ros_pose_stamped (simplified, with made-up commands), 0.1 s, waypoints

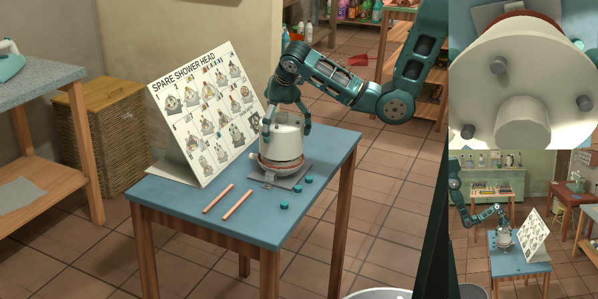R 374 -219 142, 0 1 -100, -17 99 1, 120, tips 0 -69 153, 59 34 153, -59 34 153. Base. Camera 725 985 766, -13 -87 -48, -99 17 -2
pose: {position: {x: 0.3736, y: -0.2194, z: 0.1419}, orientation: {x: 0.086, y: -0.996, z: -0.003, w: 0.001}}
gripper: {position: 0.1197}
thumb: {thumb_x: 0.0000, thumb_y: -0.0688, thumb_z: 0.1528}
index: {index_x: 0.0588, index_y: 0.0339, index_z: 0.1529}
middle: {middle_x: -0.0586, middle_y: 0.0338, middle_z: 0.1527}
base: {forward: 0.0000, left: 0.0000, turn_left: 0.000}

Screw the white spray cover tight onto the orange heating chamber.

pose: {position: {x: 0.3731, y: -0.2201, z: 0.1319}, orientation: {x: 0.084, y: -0.996, z: -0.001, w: -0.002}}
gripper: {position: 0.1047}
thumb: {thumb_x: 0.0000, thumb_y: -0.0509, thumb_z: 0.1538}
index: {index_x: 0.0345, index_y: 0.0193, index_z: 0.1529}
middle: {middle_x: -0.0334, middle_y: 0.0193, middle_z: 0.1525}
base: {forward: 0.0003, left: 0.0000, turn_left: 0.000}
